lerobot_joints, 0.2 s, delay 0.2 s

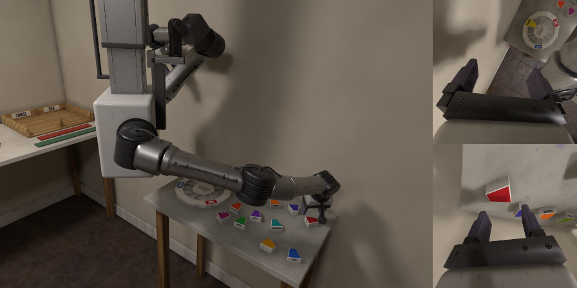R joints 78 19 -94 46 -72 65 -67, 700 -138 852, 5 38 -92, -100 5 -3, 59. L joints 134 -14 43 137 40 111 -164, 130 374 1297, 50 -4 -87, -39 -90 -18, 94. Torso joints 465. Base. Camera 181 -1030 1534, 12 91 -41, 99 -11 5
{"right_j1.pos": 78.5, "right_j2.pos": 18.6, "right_j3.pos": -94.4, "right_j4.pos": 45.6, "right_j5.pos": -71.8, "right_j6.pos": 64.8, "right_j7.pos": -66.9, "right_grip.pos": 62, "left_j1.pos": 134.1, "left_j2.pos": -13.8, "left_j3.pos": 43.4, "left_j4.pos": 136.6, "left_j5.pos": 39.6, "left_j6.pos": 111.4, "left_j7.pos": -164.0, "left_grip.pos": 100, "t1.pos": 464.9, "forward.pos": 0.0, "left.pos": 0.0, "turn_left.pos": 0.0}

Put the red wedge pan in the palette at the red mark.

{"right_j1.pos": 77.5, "right_j2.pos": 15.9, "right_j3.pos": -93.2, "right_j4.pos": 38.6, "right_j5.pos": -70.1, "right_j6.pos": 67.0, "right_j7.pos": -70.5, "right_grip.pos": 62, "left_j1.pos": 134.1, "left_j2.pos": -13.8, "left_j3.pos": 43.4, "left_j4.pos": 136.6, "left_j5.pos": 39.6, "left_j6.pos": 111.4, "left_j7.pos": -164.0, "left_grip.pos": 100, "t1.pos": 464.8, "forward.pos": 0.2, "left.pos": -0.1, "turn_left.pos": 0.0}
